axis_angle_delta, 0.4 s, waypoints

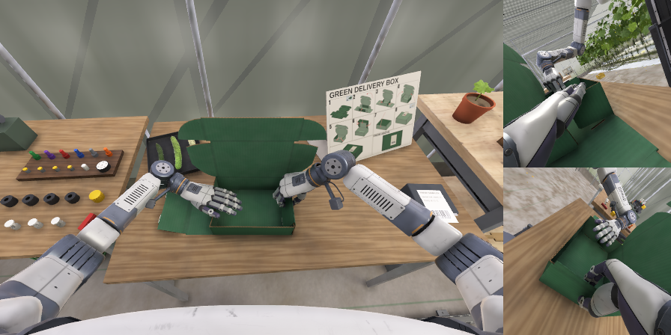R 462 -123 857, 4 -1 -100, 1 100 -1, 17, tips 16 34 124, 23 65 125, 6 66 124, -10 43 52, -22 42 51. L 432 123 817, -28 -43 -86, 19 85 -49, 29, tips 51 -105 74, 27 -144 97, 4 -154 102, -17 -145 97, -40 -123 85. Base. Head 0 53. Camera 118 1 1492, 61 0 -79, 0 -100 0

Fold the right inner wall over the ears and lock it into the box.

right position: -0.1 -0.4 -2.6; rotation: -0.15 0.98 -0.14 2.0; gripper: 0.8; thumb: 0.0 0.4 -0.1; index: 0.0 0.3 0.0; middle: 0.1 0.3 0.0; ring: -0.1 -0.1 0.6; little: 0.1 -0.1 0.3
left position: 0.2 -0.1 -0.5; rotation: 0.45 0.89 0.06 0.4; gripper: 3.0; thumb: 0.1 0.1 0.2; index: 0.0 0.0 0.0; middle: 0.0 0.0 0.0; ring: 0.0 0.0 0.0
base: 0.0 0.0 0.0
